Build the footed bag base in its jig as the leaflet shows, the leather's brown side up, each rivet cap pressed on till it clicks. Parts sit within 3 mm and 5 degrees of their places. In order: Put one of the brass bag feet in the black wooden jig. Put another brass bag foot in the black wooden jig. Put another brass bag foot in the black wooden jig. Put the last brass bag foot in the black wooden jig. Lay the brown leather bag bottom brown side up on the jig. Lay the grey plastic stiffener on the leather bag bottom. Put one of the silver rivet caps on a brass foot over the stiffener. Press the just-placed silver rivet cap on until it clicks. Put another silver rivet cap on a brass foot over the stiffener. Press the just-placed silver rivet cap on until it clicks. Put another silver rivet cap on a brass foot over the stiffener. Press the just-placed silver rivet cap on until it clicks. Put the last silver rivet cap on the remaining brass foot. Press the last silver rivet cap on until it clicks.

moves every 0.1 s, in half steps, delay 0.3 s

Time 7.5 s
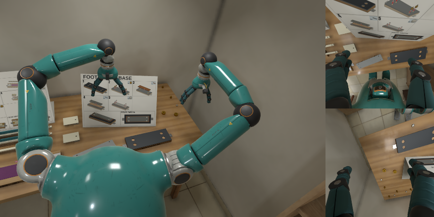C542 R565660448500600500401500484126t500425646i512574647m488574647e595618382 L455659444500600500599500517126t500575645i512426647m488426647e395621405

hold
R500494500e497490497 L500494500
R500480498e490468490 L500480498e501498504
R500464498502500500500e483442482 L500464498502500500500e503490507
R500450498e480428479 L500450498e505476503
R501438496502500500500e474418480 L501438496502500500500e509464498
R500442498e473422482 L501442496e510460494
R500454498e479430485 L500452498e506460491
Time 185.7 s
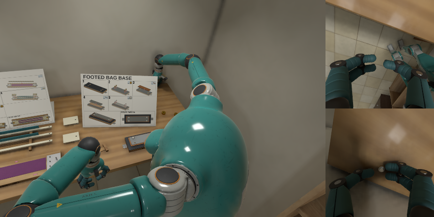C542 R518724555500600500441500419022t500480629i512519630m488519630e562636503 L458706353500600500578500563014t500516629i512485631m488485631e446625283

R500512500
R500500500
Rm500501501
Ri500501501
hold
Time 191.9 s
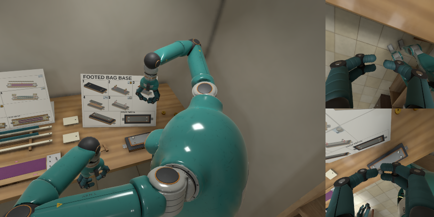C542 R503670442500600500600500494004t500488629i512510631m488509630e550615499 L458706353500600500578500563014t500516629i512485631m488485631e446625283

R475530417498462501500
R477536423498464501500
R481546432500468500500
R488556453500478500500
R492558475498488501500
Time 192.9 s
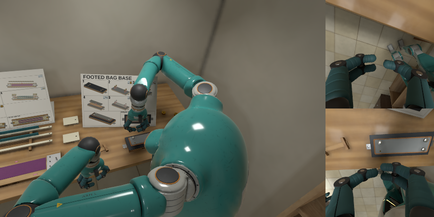C542 R495688413500600500592500540004t500488629i512510631m488509630e515630485 L458706353500600500578500563014t500516629i512485631m488485631e446625283

R501558502
R503570501
R500566500501500502500
R500568500
R500568500
R500554500
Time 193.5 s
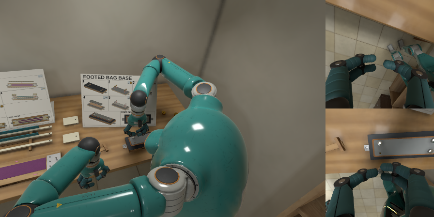C542 R495698413500600500592500540004t500488629i512510631m488509630e515636485 L457706353500600500578500563014t500516629i512485631m488485631e446625283

R500538500
R500522500
R500510500
R500504500
hold
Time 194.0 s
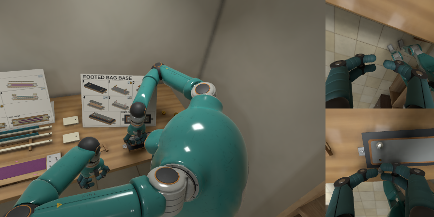C542 R495714413500600500592500539004t500488629i512510631m488509630e516647484 L457706353500600500578500563014t500516629i512485631m488485631e446625283

hold
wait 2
R499500503
R498502505
R497502508
R497502510
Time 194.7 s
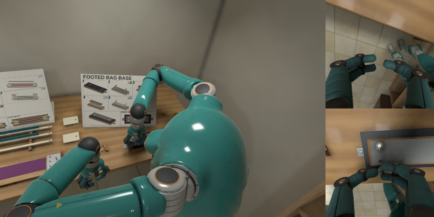C542 R495715413500600500592500540004t500488629i512510631m488509630e516647484 L458706353500600500578500563014t500516629i512485631m488485631e446625283

R497502510
R497504510
R497504508
R497504508
R499504507
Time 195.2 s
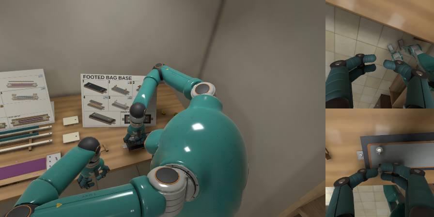C542 R494715415500600500592500540004t500488629i512510631m488509630e518647486 L458706353500600500578500563014t500516629i512485631m488485631e446625283

R500506504
R498508501
R500508500
R502508499
R502508499
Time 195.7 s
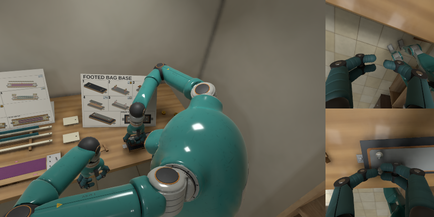C542 R493717417500600500592500539004t500488629i512510631m488509630e519647486 L457706352500600500578500563014t500516629i512485631m488485631e446625283

R501500502
hold
hold
R499500498
hold
